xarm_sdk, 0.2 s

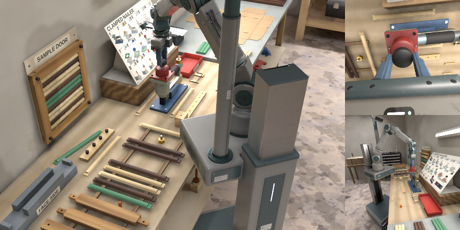R 492 191 246, 0 0 -100, 74 -67 0, 40. Base. Camera -1114 654 1179, 77 -24 -59, -31 -95 -1
arm.set_servo_cartesian([492.3, 191.3, 246.2, 180.0, 0.1, 47.6])
arm.set_gripper_position(313)
base.move(0.0, 0.0, 0.0)

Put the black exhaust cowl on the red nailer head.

arm.set_servo_cartesian([492.3, 191.5, 237.1, 180.0, 0.0, 47.6])
arm.set_gripper_position(267)
